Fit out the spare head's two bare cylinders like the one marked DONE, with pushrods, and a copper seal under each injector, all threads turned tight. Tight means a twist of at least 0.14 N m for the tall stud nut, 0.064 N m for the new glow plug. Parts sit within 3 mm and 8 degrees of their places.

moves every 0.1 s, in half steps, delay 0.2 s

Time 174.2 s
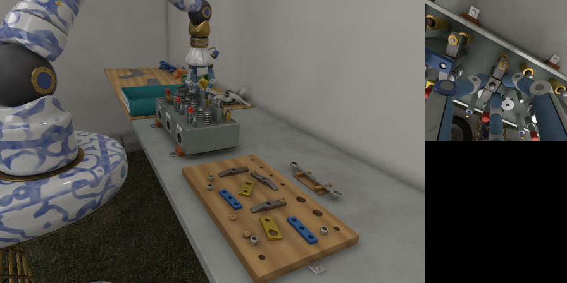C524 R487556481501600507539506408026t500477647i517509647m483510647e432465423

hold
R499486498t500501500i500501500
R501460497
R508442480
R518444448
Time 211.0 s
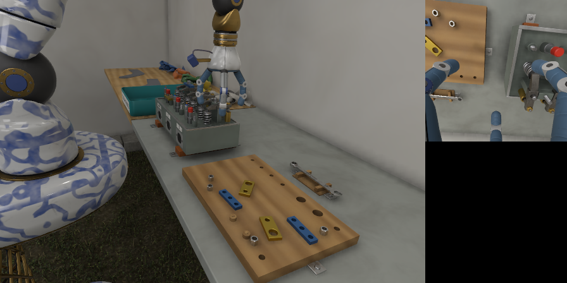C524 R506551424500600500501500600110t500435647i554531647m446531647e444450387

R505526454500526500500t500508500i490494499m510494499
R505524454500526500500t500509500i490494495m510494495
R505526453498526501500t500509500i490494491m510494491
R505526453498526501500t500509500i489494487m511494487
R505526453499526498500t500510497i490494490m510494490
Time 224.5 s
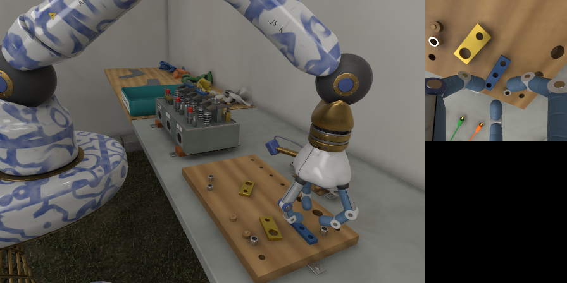C524 R546582347500600500592500539033t500475633i521513633m479512632e480476366

hold
hold
R499512503
R500524504
R499526503
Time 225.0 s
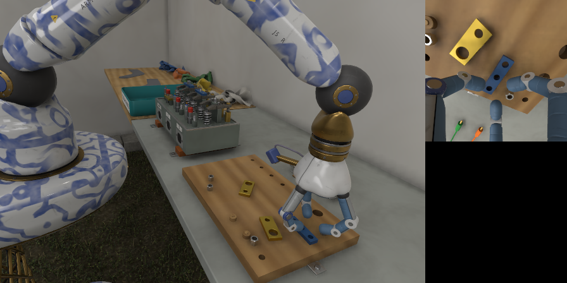C524 R546585346500600500592500538033t500475633i521513633m479512632e481477366

R500518500
R500512500
R500506500
hold
hold
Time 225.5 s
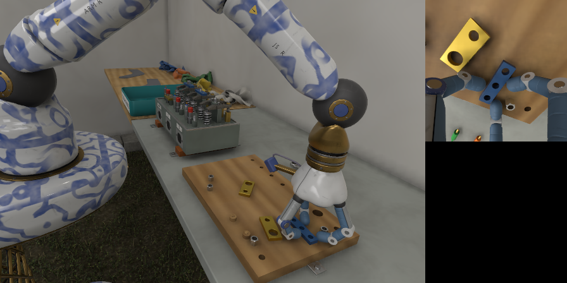C524 R546590347500600500592500538033t500475633i521513633m479512632e483480366

hold
hold
R500502500
hold
hold
Rt500505500i496497500m504498500
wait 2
Rt500498500i496498500m504498500
Ri501500500m504497500
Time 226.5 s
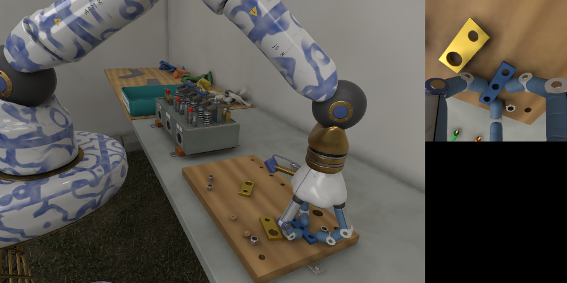C524 R546590347500600500592500538027t500479633i518511632m481511632e483480366

Rm504497500
Rm501499500
Rt500504499i494497498m503498498
Rt500508496i489494494m507495495
Rt500511495i485492491m511493492
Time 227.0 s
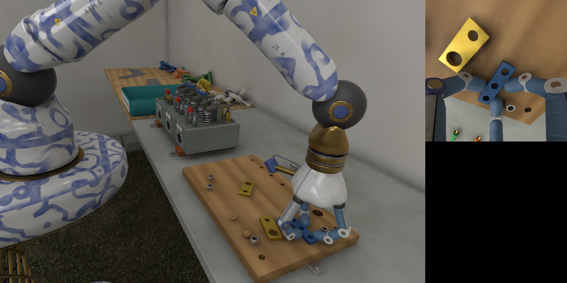C524 R546590346500600500592500538025t500477632i518510632m485509632e483480366

Rt500510495i490493493
Rt500511495i494492496m509492493
Ri498492498m505492496
Rm503492497
Rt500511494i499491497m503491496
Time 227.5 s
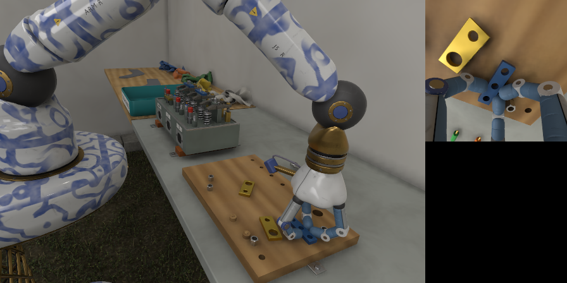C524 R546590347500600500592500538014t500479632i508509629m492509629e483480366

R499488503
R497464508
R489442526t500512493i499490497m502490496
R478434552
R469440575
R466452586t500512492i500490497m501490496
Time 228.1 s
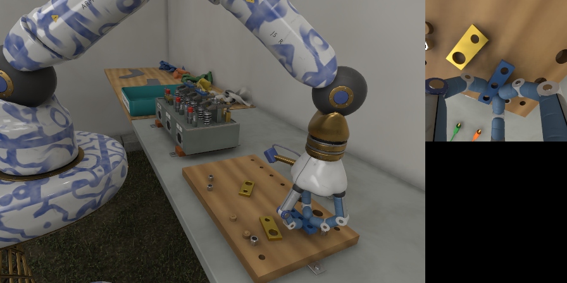C524 R546583349500600500592500539013t500479633i508508629m492508630e480476367

R462462592500498500500
R461468595
R461468595i501490497m500490496
R463468594501498502500
R463468594i502490498m499490497
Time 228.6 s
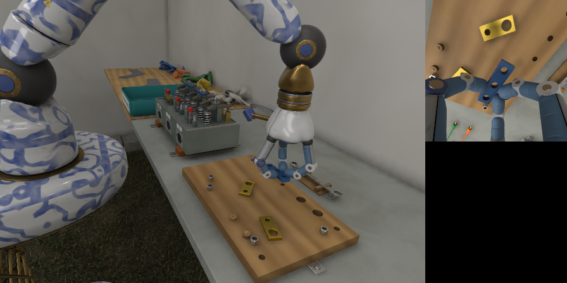C524 R536571371501600500592499539013t500479633i508508630m492508630e468463378

R461468595
R461468595
R461468595501498502500
R463468594
R462468592
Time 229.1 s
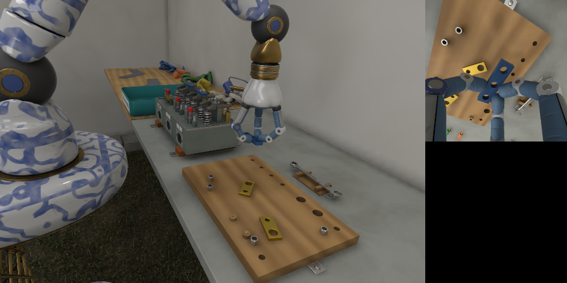C524 R526563396501600500592499540014t500478633i509508631m492508630e457457387

R463468594500498500500t500514491m499490497
R461468595
R461468595
R463468594t500512493i493494493m506494493
R463472594501498502500
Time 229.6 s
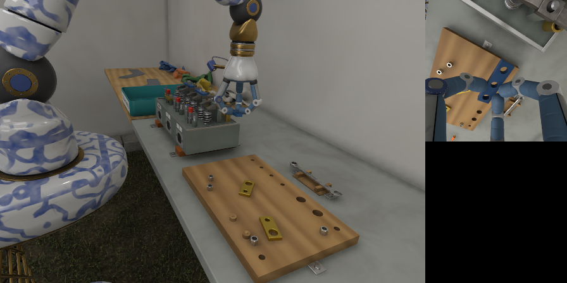C524 R516554421501600499591500542014t500478633i509508631m491508630e449454393

R463480594e484506535
R469494579
R479514554
R488520529
R497512511502498499500
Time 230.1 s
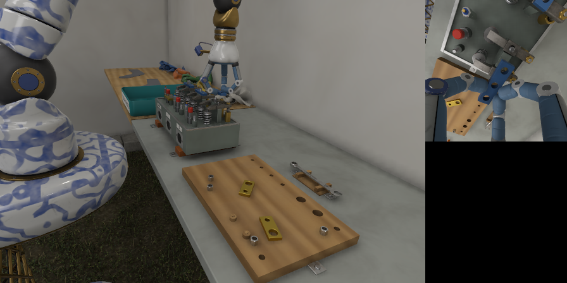C524 R506549445500600499591500542013t500479633i507509629m493509628e445455402

R498502501
hold
hold
R502500499504500498500
R502504499507500496500
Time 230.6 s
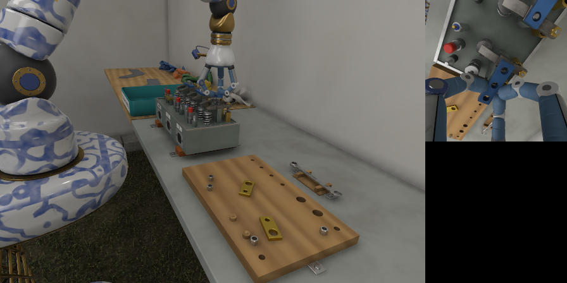C524 R504551449500600500590500543013t500479632i507509629m494509628e445456403

R502506499510500497500
R502508499
R502510499
R500510500
R500510500
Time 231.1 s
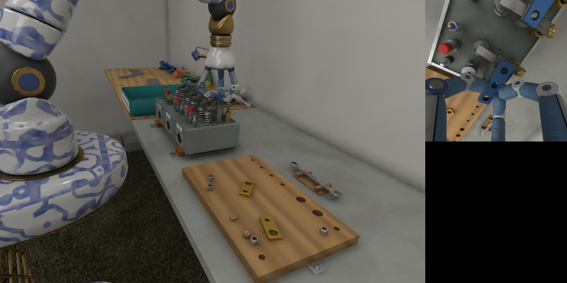C524 R505553449502600505590496543013t500479632i507509629m494509628e444455402

R500510500i496492495m503492496
R500510500
R500508500
R499506498
hold
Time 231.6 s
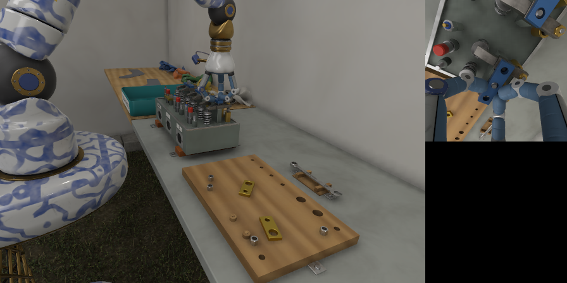C524 R505556449502600505590496543013t500479632i507509629m493509628e445456403

hold
hold
R500500500t500506497i498496498m502496498
Rt500501500i499500500m501500500
Rt500499500i501500500m499500500
Rt500498500i502501500m498501500
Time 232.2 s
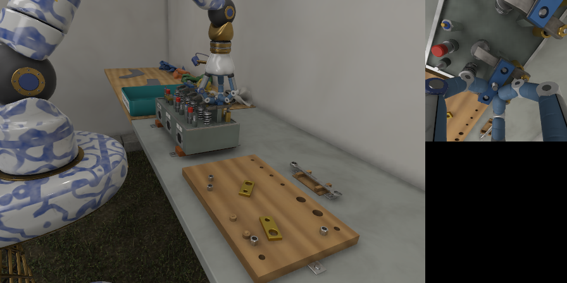C524 R505557449502600505590496543013t500479633i507509629m493509628e446456403

Rt500497500i503501500m497501500
Rt500497500
Rt500493500i511505502m489505502
Rt500492501i515506502m485505503
Rt500495500i514505502m486504503
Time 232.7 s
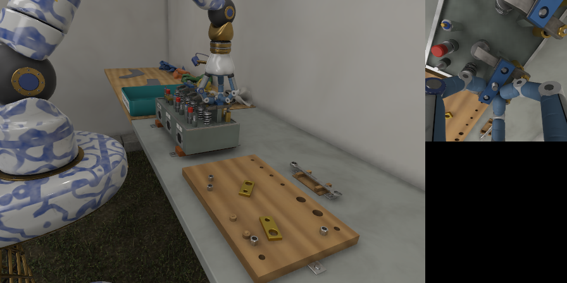C524 R505557449502600505590496543018t500476633i509510629m491510629e446456403

Rt500499500i509502502m491502502
R500486500m495501501
R501462497i502500501
R507456474500506500500
R516472440498516501500i501500500
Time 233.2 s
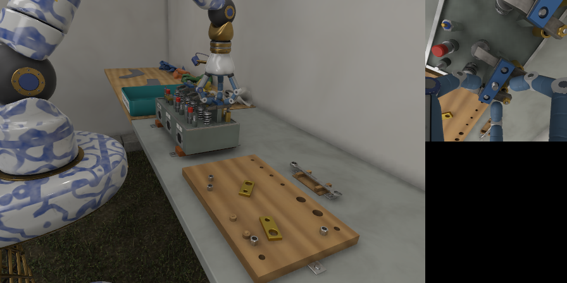C524 R505556449502600505590496543042t500470633i524515632m476515632e445456402

R524498416499524503500
R523524407499528503500
R523538407498530501500
R524544408498530501500
R523544407496530502500
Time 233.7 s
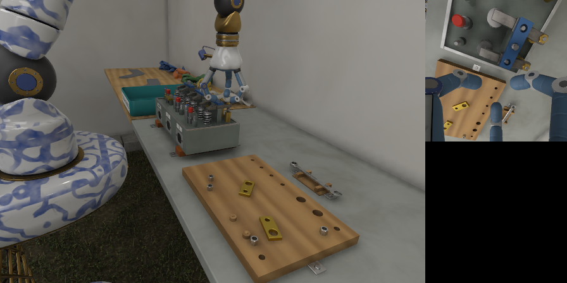C524 R509552433502600505596497529043t500470633i525515633m475515632e444453396

R523544407496530502500
R524544408498530501500
R524544408498530501500
R524546408498530501500
R523546409498530501500
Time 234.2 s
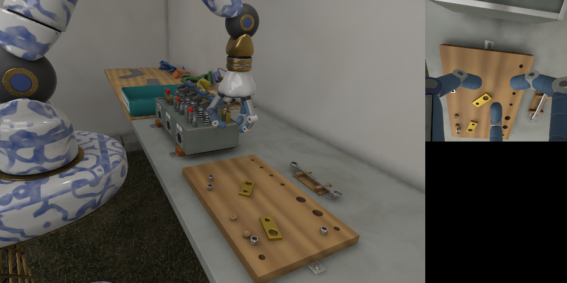C524 R516564409501600503600499501043t500470633i526515633m475515632e450454392

R524548411496530502500
R522554416496530502500
R518554434498524501500
R512550458497514499500
R505536479497506499500
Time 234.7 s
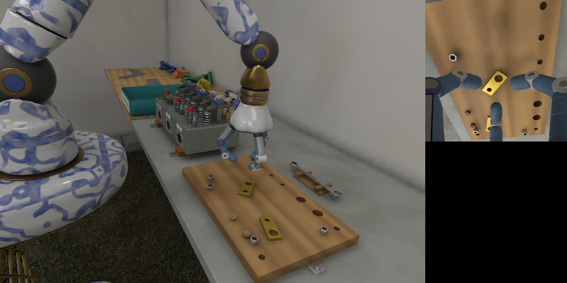C524 R522577385500600501597501474043t500470633i526515633m475515632e461460388

hold
R499502498
hold
hold
R501510502502500499500
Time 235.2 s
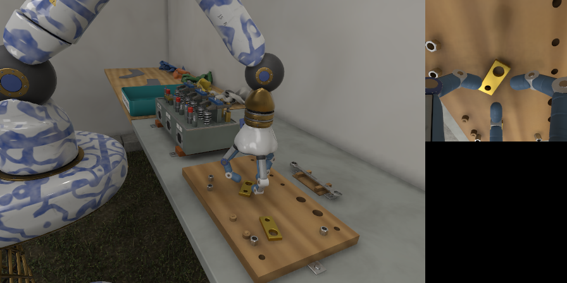C524 R524585379500600500595500467043t500470633i526515633m474515632e467464387

R501522502
R501524502
R501518502
R500512500
hold
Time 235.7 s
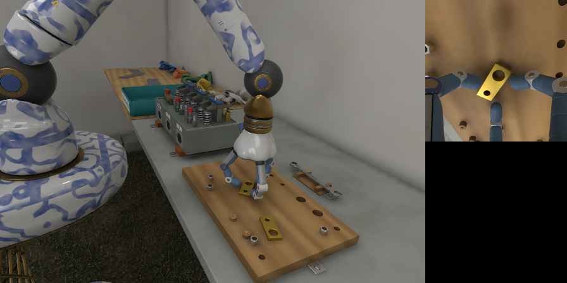C524 R524588379500600500594500467043t500470633i526515633m474515632e469466387

R500502500
hold
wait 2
Rt500506499i496497500m504498500
hold
Rt500506500i496497500m504498500
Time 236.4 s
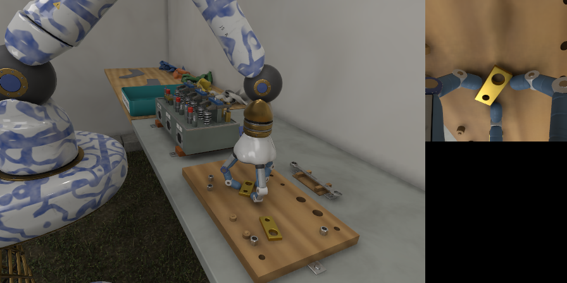C524 R524590380500600500595500467043t500470633i526515633m475515632e470467387

Rt500499500i499500500m504497500
Rm504497500
Ri501500500m504497500
Rt500501500i499499500m500499500
Rt500505498i494496497m504497497
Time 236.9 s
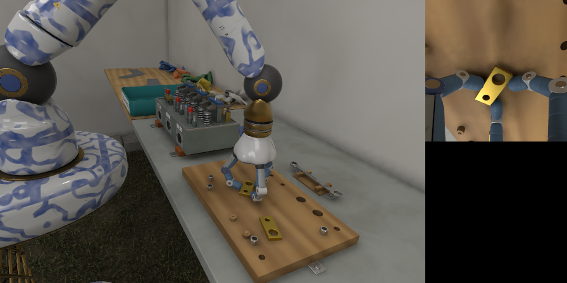C524 R524590380500600500595500467035t500472633i522513633m480512633e470467387

Rt500509496i489493494m509494494
Rt500511494i487492491m513492491
Ri490493494m510492493
Rt500512495i491492495m509492494
Ri494492496m506492495
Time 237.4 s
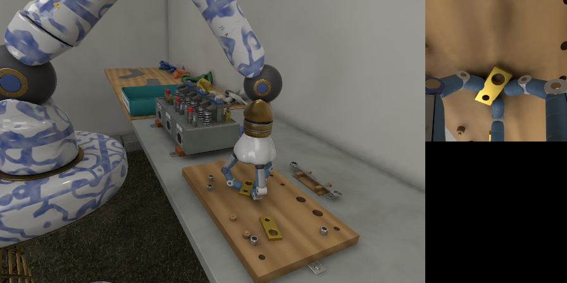C524 R524590380500600500595500467025t500474632i514512629m487512630e470467387

Rt500512494
hold
R500488500
R500462500
R497434504501496502500
R494412510501490502500m506491495
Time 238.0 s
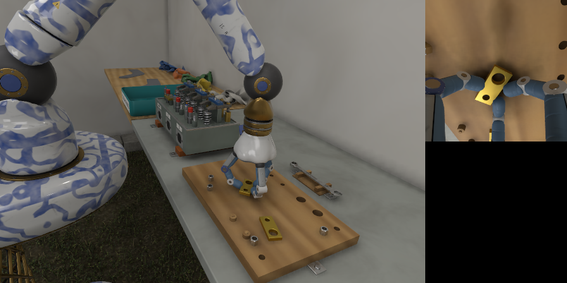C524 R524588380500600500595500467025t500474633i514512630m487512630e469466387

R486406525500484500500
R474414545500480500500
R462434565500478500500
R456454579500478500500i495491495m506490494
R453468588498478501500
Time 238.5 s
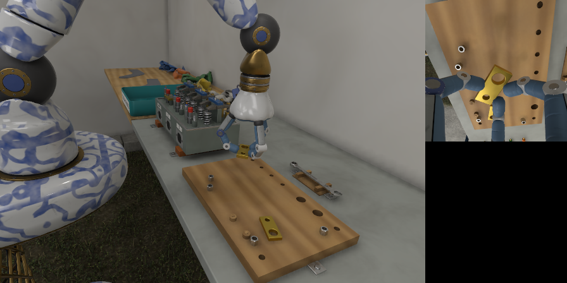C524 R520566387500600501598500479024t500474633i513512630m487512631e456456386

R451476588499478503500
R450480589501478502500
R448482590501478502500
R449480592500480500500
R451480591500480500500
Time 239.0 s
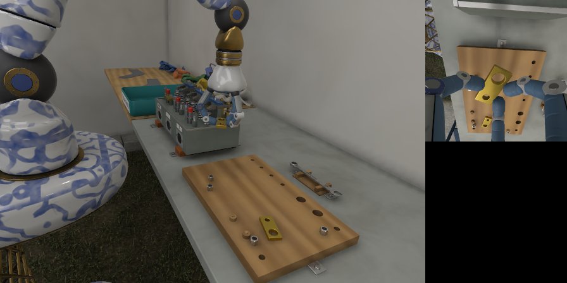C524 R507559410500600500600500499024t500474633i514512630m488512631e443450389

R450480589503478501500i495490495m505489494
R450480589503478501500
R450480589500478500500
R450480589500480500500
R450482589501480502500
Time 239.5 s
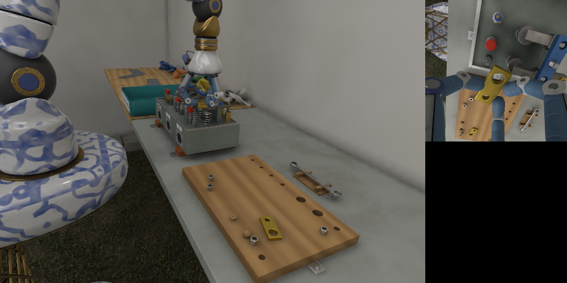C524 R493554434500600500598500519024t500474633i513511630m487511631e436449392

R450482589501478502500e488508533
R451492588500478500500
R452508586502478499500
R463526567503484501500
R477538539
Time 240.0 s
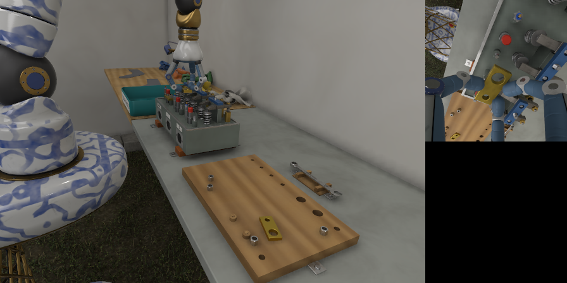C524 R479550457500600500593500538024t500474633i513511630m487511631e433451400

R490534516500498500500
Ri496490495m504489494
hold
hold
hold
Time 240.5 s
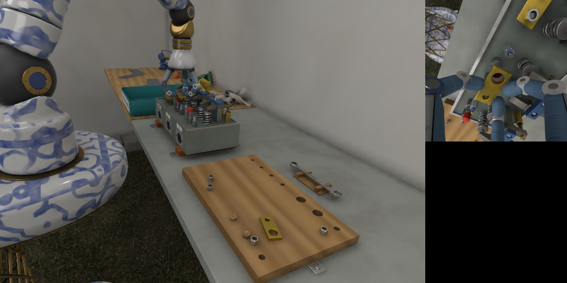C524 R475557465500600500590500543024t500474633i513511630m487511631e434454407

R502500499502500499500
R501504497504500500500
R501508497508500498500
R499510498507500496500
R499510498i497490495
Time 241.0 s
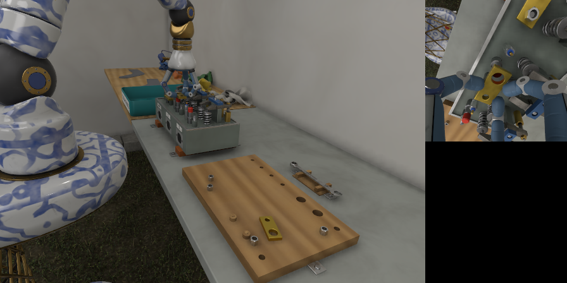C524 R475558465501600502590499543024t500474633i513511630m487511631e434454406

R500510500
R500512500
R500512500503500501500
R500510500504500500500
R501510497504500498500
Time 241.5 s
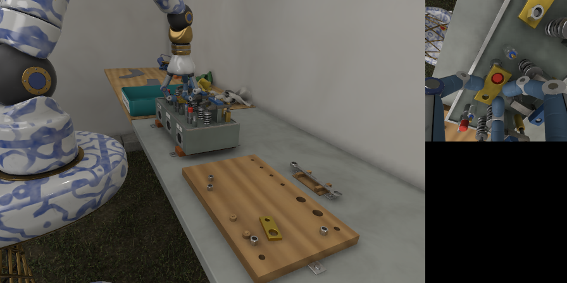C524 R475561465502600505590496543024t500474633i513511630m487511631e434454406

R499510498504500498500
R500510500505500497500t500513493i498490496m503489495
R500510500505500497500
R499510498505500497500
R499510498
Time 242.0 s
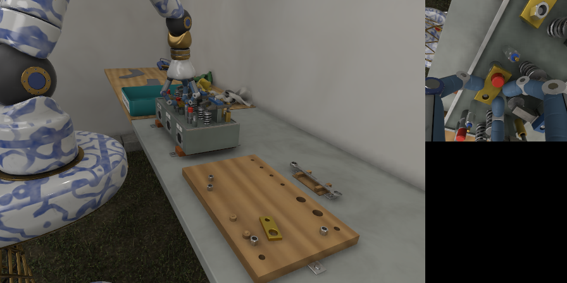C524 R475564465504600509590493543024t500474633i513511630m487511631e434454406

R499506498503500501500
R500502500503500501500
hold
hold
Rt500508496i499494498m502493497
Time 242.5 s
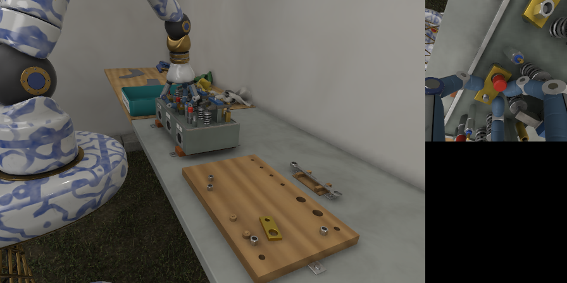C524 R475566465504599512590491542024t500474633i513511630m487511631e435453405

R500500500500498500500t500501500i500499500m500499500
Rt500499500i501500500m499500500
R500498500500500500500t500498500i502501500m498501500
R500498500500502500500t500498500i503501500m497501500
R500492500t500498499i503502500m497501500
R500472500t500494500i510505501m491504501
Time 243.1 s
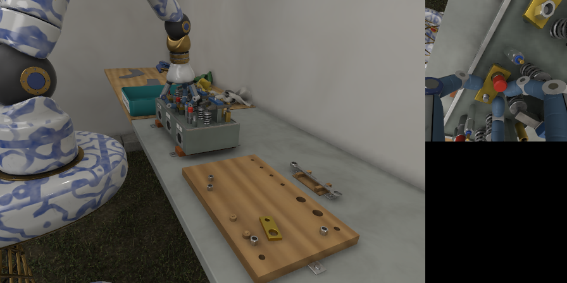C524 R475566465504599512590491543026t500472633i514511630m487511631e435453405

R501446497500498500500t500492504i516507506m485506506
R507422487499490498500t500487512i518508512m484507510
R515414472498482496500t500490512i515506513m485507512
R528434445499472494500t500495507m490505509
R539466419499464494500t500499502
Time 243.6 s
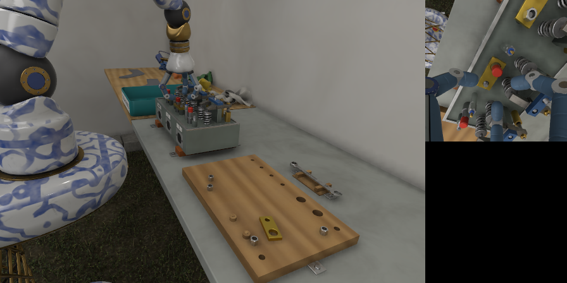C524 R476555464504599512589491545052t500463638i528518636m473517636e432450400

R544498407499460494500t500499501
R546516406496458493500t500501500i500500501
R546526406495458491500t500499500
R546528406495460491500
R546528406496460493500
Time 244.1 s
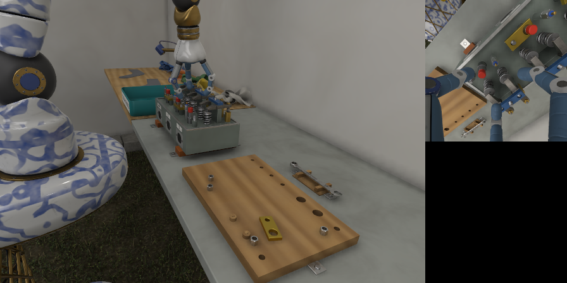C524 R486548444507599513569486571070t500457646i537521645m463522645e430446387

R546526406495460491500
R548526405494460492500
R547526404494458492500
R546528406493458490500
R544526407493460490500
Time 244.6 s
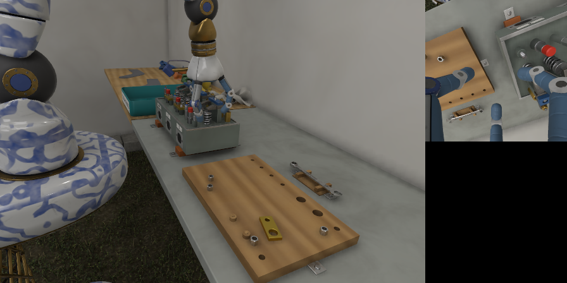C524 R498555419509599513538485591070t500457646i537521646m463522645e433446382

R547526408491460491500
R549526407491460491500
R546526406491460491500
R544526407491460491500
R546526406488460490500
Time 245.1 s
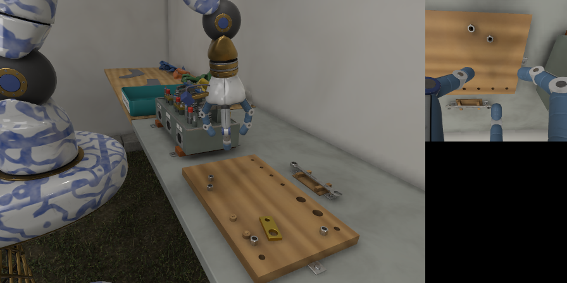C524 R511563394512599511501489599070t500457646i537521646m463522645e442448377

R546528406488460490500
R547526408488460490500e542522469
R547526408488460490500e543524466
R545530409488460490500e540526461
R541532413488464490500e538528456
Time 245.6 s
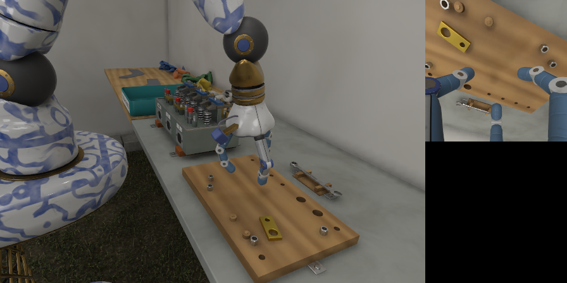C524 R523570369516598507464499593070t500457646i537521646m463522645e453453369

R531532434490474494500
R522526459494484497500
R510516481496492497500
hold
hold
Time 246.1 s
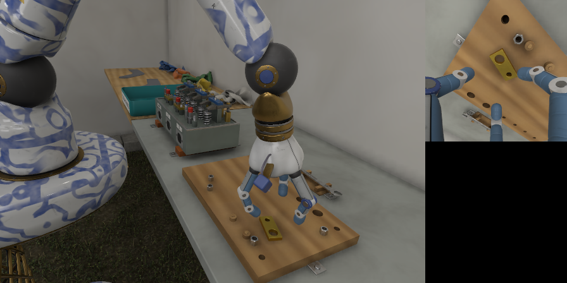C524 R533578350520598504440509580070t500457646i537521646m463522645e463460360

hold
R500512500499500498500
R500522500
R500524500
R500518500
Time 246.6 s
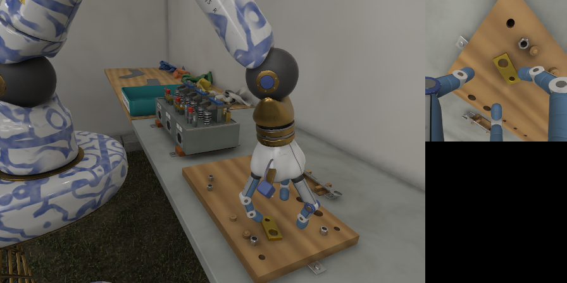C524 R533579349521598504439510579070t500457646i537521646m463522645e464460359

R500512500
R500506500
R505502502
R513500502
R517500502
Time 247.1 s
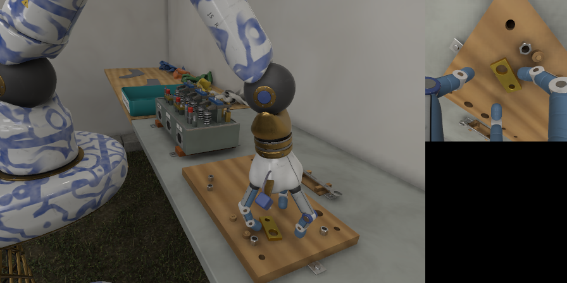C524 R533584349521598503439511579070t500457646i537521646m463522645e466462358

R517498502
R517500502
R514500502
R509500500
R503498501
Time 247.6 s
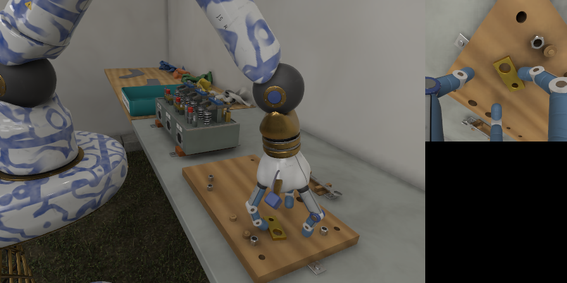C524 R537584350521598503439510579070t500457646i537521646m463522645e468464359

R498494501
R496486500
R495476498
R497470499
R500478500
